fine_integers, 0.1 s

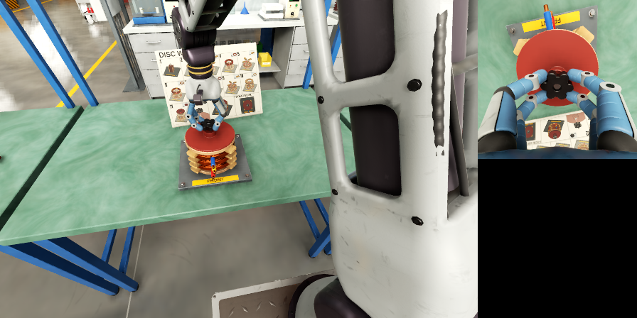R 801 184 1016, 0 -1 -100, 16 99 -1, 28, tips 19 -21 145, 18 23 145, -18 20 145, -18 -23 146. Base. Camera 294 176 1374, 68 -12 -72, -17 -99 0
80131,18353,101596,-2476,-31284,141,2779,1884,-2115,14514,1842,2264,14523,-1842,2025,14481,-1842,-2315,14551,0,0,0

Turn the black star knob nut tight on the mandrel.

80011,18276,101596,-10738,-29463,122,1287,1887,-1720,14375,1842,1300,14250,-1842,1165,14228,-1842,-1247,14195,5,14,0
